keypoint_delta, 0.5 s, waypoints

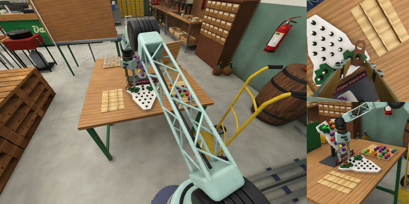R -217 669 961, 0 100 -1, -90 0 43, 59. Camera 1591, 0 70 71, 100 0 0

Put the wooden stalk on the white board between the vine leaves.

R595508557497500544502499458
